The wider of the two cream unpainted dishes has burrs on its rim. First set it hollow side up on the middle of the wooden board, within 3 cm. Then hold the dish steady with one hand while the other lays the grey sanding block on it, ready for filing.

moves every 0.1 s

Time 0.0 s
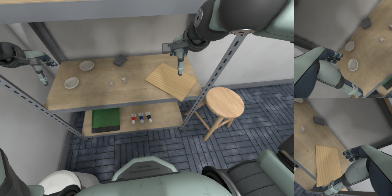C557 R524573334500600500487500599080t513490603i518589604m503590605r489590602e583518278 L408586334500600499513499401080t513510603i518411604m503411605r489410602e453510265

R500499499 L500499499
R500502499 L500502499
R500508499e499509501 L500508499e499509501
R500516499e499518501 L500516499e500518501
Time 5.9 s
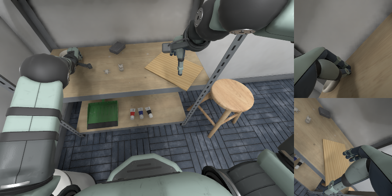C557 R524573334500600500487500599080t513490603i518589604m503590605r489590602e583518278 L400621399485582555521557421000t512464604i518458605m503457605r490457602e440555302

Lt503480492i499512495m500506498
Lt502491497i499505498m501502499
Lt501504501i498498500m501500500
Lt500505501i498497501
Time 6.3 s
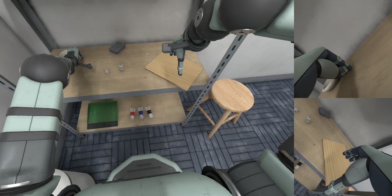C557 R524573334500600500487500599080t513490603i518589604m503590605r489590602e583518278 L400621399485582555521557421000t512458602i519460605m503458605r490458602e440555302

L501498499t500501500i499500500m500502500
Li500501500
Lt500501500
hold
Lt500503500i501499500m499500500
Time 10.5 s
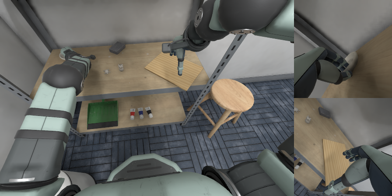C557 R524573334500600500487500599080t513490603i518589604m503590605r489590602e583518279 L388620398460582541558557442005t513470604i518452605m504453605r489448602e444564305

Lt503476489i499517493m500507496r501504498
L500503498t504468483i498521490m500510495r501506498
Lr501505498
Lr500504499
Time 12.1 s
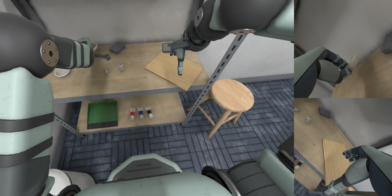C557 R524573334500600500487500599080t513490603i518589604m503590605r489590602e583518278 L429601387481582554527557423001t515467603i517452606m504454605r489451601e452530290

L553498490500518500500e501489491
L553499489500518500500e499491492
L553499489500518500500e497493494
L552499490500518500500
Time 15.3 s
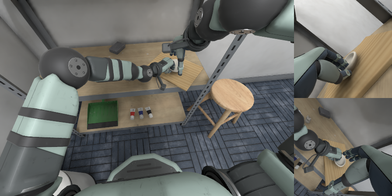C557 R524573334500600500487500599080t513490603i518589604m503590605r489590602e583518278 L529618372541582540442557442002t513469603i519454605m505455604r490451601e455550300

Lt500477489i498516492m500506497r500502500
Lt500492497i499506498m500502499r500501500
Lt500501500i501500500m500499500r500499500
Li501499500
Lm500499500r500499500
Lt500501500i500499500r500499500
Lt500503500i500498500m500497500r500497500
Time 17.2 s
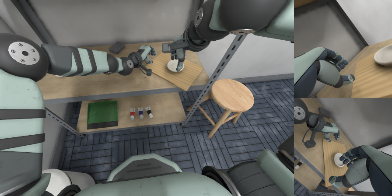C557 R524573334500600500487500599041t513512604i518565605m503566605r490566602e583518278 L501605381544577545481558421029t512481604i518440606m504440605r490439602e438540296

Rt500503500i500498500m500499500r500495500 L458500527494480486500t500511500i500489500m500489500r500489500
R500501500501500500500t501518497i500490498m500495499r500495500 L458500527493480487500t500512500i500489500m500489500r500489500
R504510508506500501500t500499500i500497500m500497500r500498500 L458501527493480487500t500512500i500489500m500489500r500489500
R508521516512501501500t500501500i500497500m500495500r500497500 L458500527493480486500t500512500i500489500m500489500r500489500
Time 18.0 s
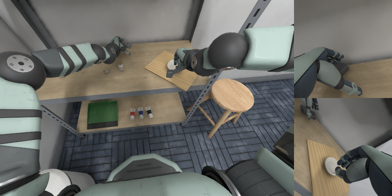C557 R530591350497594533490467594012t513530602i518553605m503557604r490559602e589527286 L464606405543569557552533421080t512508604i518414605m504413605r490414602e428552299

R512533525519502502500t499486504 L462500525494482488500
R511529522517502501500e509533521 L466500522494484489500
R509524519515501501500 L471500517495486491500
R508519515512501501500 L478500513497489493500
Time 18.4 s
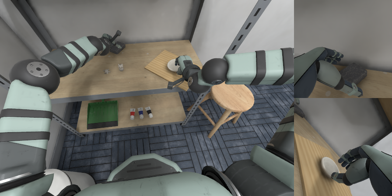C557 R535603360496584554493446584026t513520605i518559605m503558605r490559602e593540294 L450607414540568561572517433080t512509604i518413605m504413605r490412602e431559302

R505510508507501500500 L488499507499494496500
L496499501500498499500
hold
R499498499
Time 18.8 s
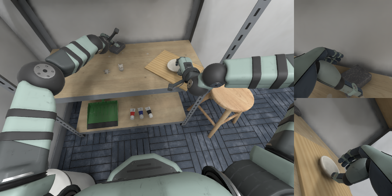C557 R535605362496582557494443582026t513520605i518559605m503558605r490559602e595544295 L448607415539567563575516436080t512509604i518413605m504413605r490412602e433561303

R500500500 L500500500t500499500i500501500
R501507504 L498507505500499500500t501500500i500500501
R502514507500500501500 L496516509
R502517510 L497523508
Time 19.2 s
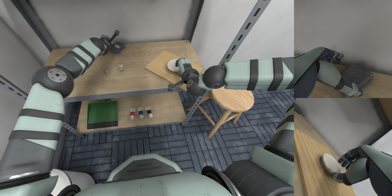C557 R536609364496582557494443582026t513520605i518559605m503558605r490559602e596547295 L447612418539568563576515437080t513509604i518413605m504413605r490412602e436566304

R501517511 L498523503
R500513509500500500500e498510507 L498520500
R499509507t500503500i500499500m500499500r500498500 L498516499t500495501i500501500m500502500r500502500
R500506504t500507500i500496500m500495500r500495500 L500509498t500492501i500503500m500505500r500505500
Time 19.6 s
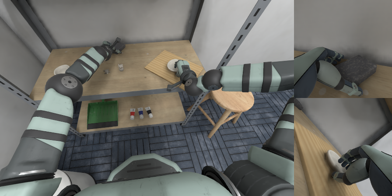C557 R536614369495582557494442582022t513523604i518558605m503558605r490558602e596551297 L447620419539568563576516436079t513507604i518416606m504414605r490413602e439573305

R500505501r500495500 Lr500505500
R499504500t500503500i500495500m500495500r500495500 Lt499500500i500500499m500505500r500505500
R499503499t500502500i500495500m500495500r500495500 Li500498499m500505500r500505500
R500503499t500501501i500495500m500495500r500495500 Li500497498m500505500r500505500
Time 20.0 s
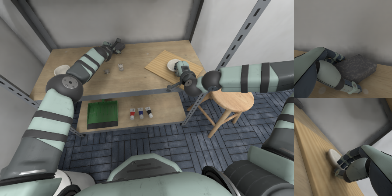C557 R536616369495582557494442582009t513530604i518552605m503551605r490552603e596551298 L447620419539567563576516437071t513504604i517421607m504420605r490419602e439574305

R500503499t500501501i500495500m500495500r500499500 Li500492498m500505500r500505500
Rt500496501i500495500m500495500 Lm500505500r500505500
Ri500495500m500500499 Lm500505500r500506500
Rt500503499i500498499m500498499r500498499 Lm500505500
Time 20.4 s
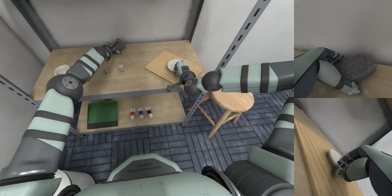C557 R536616369495582558494442581005t513531604i518548606m503549605r490552603e596551298 L447620419539567563576516437073t513505604i517413605m504426605r490424602e439574305

Rt501513496i499494497m500496498r500497499 Lm500505500r499506500
Rt502522491i499489495m500493497r500496499 Lm500505500
Rt503522489i499487494m500492496 Lm500505500r499506500
R500502499t502521490 Lt500499500m499500500r499502500
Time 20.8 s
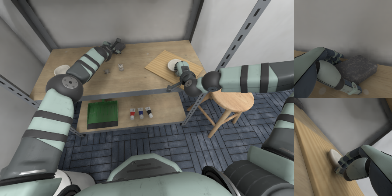C557 R536616369495582558494442581002t513533603i517548605m503548605r489552602e596551298 L447620419538567563576516437071t513505604i517413605m504431605r490427602e439574305

Ri500486494r501495498 Lt500489502i500505502m500502500r499500500
Rm501492497 Lt501478502i500511503m500504499
Lt501472500i500515503m500508498
Lt500478500m500511498r500502501
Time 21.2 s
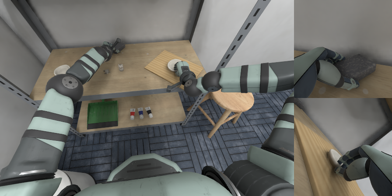C557 R536616369495581558494442581002t513533604i519548605m503548605r490552602e595551298 L447620419538567563576516437056t513494606i517423608m503427605r490426602e439574305

Ri498487495r500497499 Lm500515497r500504501
L500499498t499483499
L500491496
L501480493m501515497
L507468489500504500500r499498500
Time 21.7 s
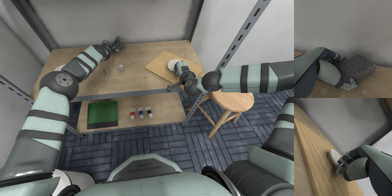C557 R536616369495582558494442581002t513533604i519548605m503548605r490552602e596551298 L447616418539568563576516436056t513495606i517424608m503428605r490429603e437569304

L517464485500508500500
L531472483500513500500
L542483482500518500500e489485495
L548492483500521500500
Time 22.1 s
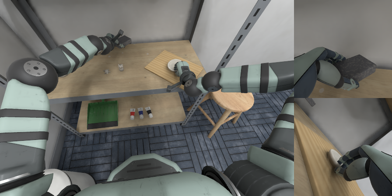C557 R536616369495581558494442581002t513533604i519548605m503548605r490552602e595551298 L460605411550568554562516423056t513495606i517424608m503428605r489427602e430557301

L550495484500522499500
L551497484500522500500
L550497483500522500500
L550496484500522500500
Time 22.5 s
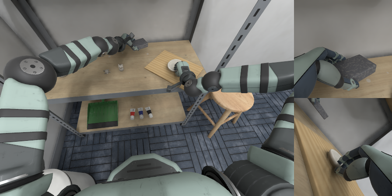C557 R536616369495581558494442581002t513533604i519548605m503548605r490552602e595551298 L483603404565568535534515407056t513495606i517424608m503428605r489427602e432556301

L551497484500522500500
L551497484500522499500
L550497484500521499500
L550497484500521500500
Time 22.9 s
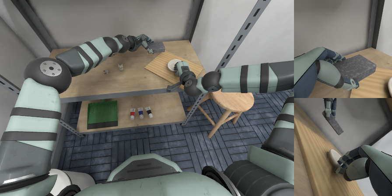C557 R536616369495581558494442581002t513533604i519548605m503548605r490552602e595551298 L506602397573567512503515401056t513495606i517424608m503428605r489427602e440559303

Ri498486494m501492496 L549498484500520500500
L544500485500516500500
L537504486500512499500
L529507487500507499500
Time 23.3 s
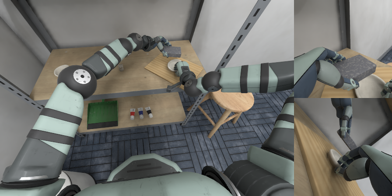C557 R536616369495581558494442581002t513533604i519548605m504548605r490552602e595551298 L526603390574567493478515404056t513495606i517424608m503428605r489427602e454566304

L520509488500503500500
L510505492501501500500
L502502497
hold
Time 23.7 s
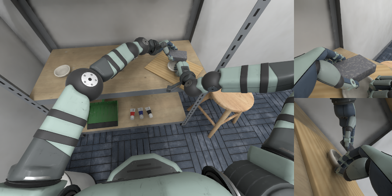C557 R536616369495581558494442581002t513533604i519548605m504548605r490552602e595551298 L531605387574567492475516404056t513495606i517424608m503428605r489427602e457567304

hold
L499504497
L498508494
L497510494
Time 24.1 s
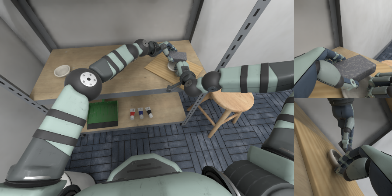C557 R536616369495581558494442581002t513533604i519548605m504548605r490552602e595551298 L531607386574567492475516404056t513495606i517424608m503428605r489427602e455567304

L498511495
L499511496
L499509497
L499505498
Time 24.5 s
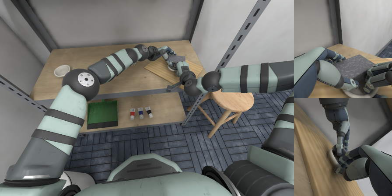C557 R536616369495581558494442581002t513533604i519548605m504548605r490552602e595551298 L531612385574567492475516404056t513495606i517424608m503428605r489427602e454569304

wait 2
Lt499491500i500503500m500508499
Lt499500500i500501500m500501500
Lt500501500i500499500m500499500r500499500
Ri498485493
Lt500500501i500499500m500499500r500498500
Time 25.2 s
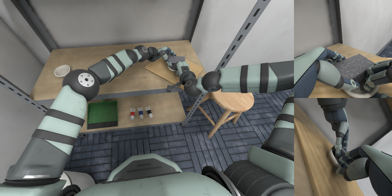C557 R536616369495581558494442581002t514533604i519548605m504548605r490552602e595551298 L531613384574567492475516404060t513497606i518422607m503426606r489426602e453569304

Lt500501501i500499500m500499500r500498500
Lt500502500m500497500r500496500
Lt500501500m500497500r500497500
L495494499t500501500
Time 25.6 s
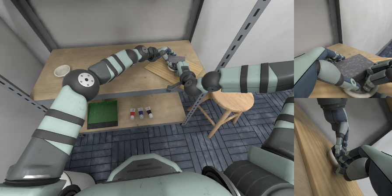C557 R536616369495581558495442581002t514533604i520547605m504548605r490552602e595551298 L531613384574567492475516404065t513500606i518421607m503424606r489423603e453569304

L488485500m500499500
L480476499i500499500r500499500
L473473496t500503500i500495499m500497500r500495500
L469474492t500504499i500492498m500493500r500493500
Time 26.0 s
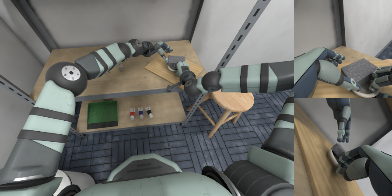C557 R536616369495581558495442581002t514533604i520547605m504548605r490552602e595551298 L523604384574567492475516404067t513501606i518420607m503422606r489421603e445561304

L468479489t500505499m500493500
L471483488
L475486489e474489494
L483490492i500501500
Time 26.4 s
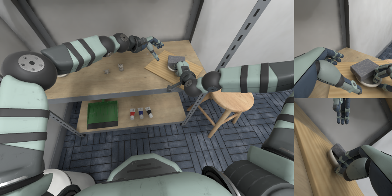C557 R536616369495581558495442581002t514533604i520547605m504548605r490552602e595551298 L511596379574567492475516404078t513505605i518413605m503415606r489415603e432552300

Ri497484493m500493497r500498500 L492495496t500501500
Li500501500
Rt501522490i495484492
Rt500523489i493484491r500495499
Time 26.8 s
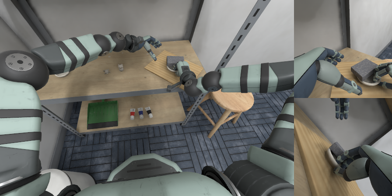C557 R536616369495581558495442581003t515531604i524545605m503547605r490553603e595551298 L509595379574567492475516404078t513506605i518415605m503415606r489415603e430551300

R499499500500500500500
R500499500
Rt503523489i499488495
Ri501489495r500496499
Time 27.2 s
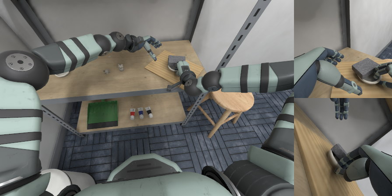C557 R536616369496581558495442581002t512532604i516546604m503547605r490551603e595551298 L509595378574567492475515404078t513506605i518415605m503415606r489415603e430551299

Rt503521491i501490496
Rt501510497i499495498m500497499r500499500
Rt499500500i499499500m500501500r500501500
Rt499499500i499500500
Rr500501500
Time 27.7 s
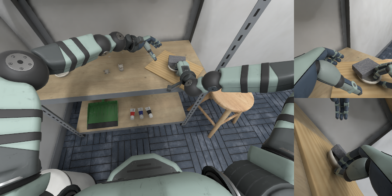C557 R536616369495581558495442581005t512530604i516548605m503548605r489552603e595551298 L509595378574567492475516404078t513506605i518415605m503415606r489415603e430551299

Rt500499500i499500499m500501500r500501500
Rt500498500i499501499m500502500r500503500
Rt500496500i499503499m500503500r500503500
hold
Rt500496500i500501500
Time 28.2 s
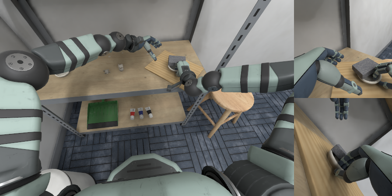C557 R536616369495581558495442581009t512529603i515551604m503551605r489555603e596551298 L509595379574567492475516404078t513506605i518415605m503415606r489415603e430551299

Rt500496500i500499500
R499494495499500500500t500496500
R499486489
R499477483t500498501i501501501m500501500r500499500
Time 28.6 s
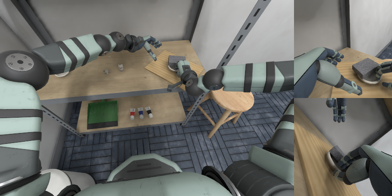C557 R536612366495582557495443582012t512526603i515550604m503552605r489555603e597550297 L509595378574567492475515404078t513506605i518415605m503415606r489415603e430551299

R499470478500499500500t500500501i502502501
R500469474i502502501r500499499
R501473470t501499500i501503500m500502500r500501499
R501479471t501495500i501506500m500505500r500504500
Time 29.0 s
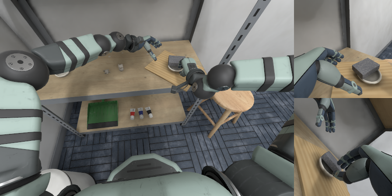C557 R537600354495582557494443582015t512525604i517553605m503553605r489554602e597543292 L509595379574567492475516404078t513506605i518415605m503415606r489415603e430551299

R501483474t500492500i500509500m500509500r500508500
R501489483t500490500i500511500m500511500r500510500
Rt500489500i500511500m500511500r500511500
R500500498t500488500i500511500m500511500r500511500
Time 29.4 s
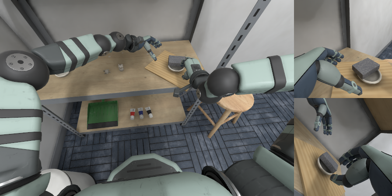C557 R538597349495582557495443582039t513514604i517565605m503566605r489566602e593535290 L509595379574567492475516404078t513506605i518415605m503415606r489415603e430551300

Rt500488500i500511500m500511500r500511500
Rt500488500i500512500m500511500r500511500
Rt500488500i500512500m500511500r500511500
Rt500488500i500511500m500511500r500511500
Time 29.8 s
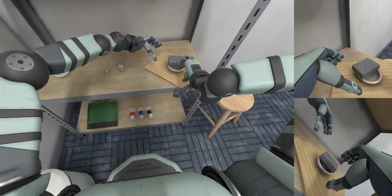C557 R538597349495582557495443582069t512499604i518581605m503580605r489580602e593535290 L509595379574567492475516404078t513506605i518415605m503415606r489415603e430551299

Rt500489499i500509499m500511500r500511500
Ri500507499m500508500
hold
Rr500502500
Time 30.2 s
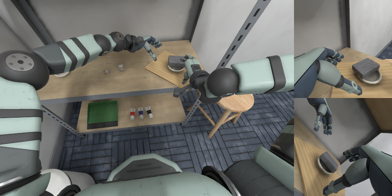C557 R538597349495582557495443582080t512490603i518589604m503589605r489589602e593535290 L509595379574567492475516404078t513506605i518415605m503415606r489415603e430551299

hold
hold
hold
hold
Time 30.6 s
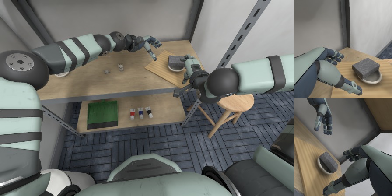C557 R538597349495582557495443582080t512490603i518590604m503589605r489591603e593535290 L509595379574567492475516404078t513506605i518415605m503415606r489415603e430551299

hold
hold
hold
hold
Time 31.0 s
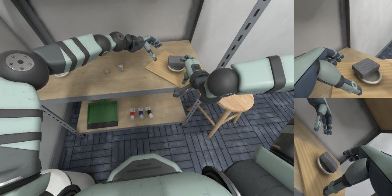C557 R538597349495582557495443582080t512490603i518590604m503589605r489591603e593535290 L509595379574567492475516404078t513506605i518415605m503415606r489415603e430551299

done
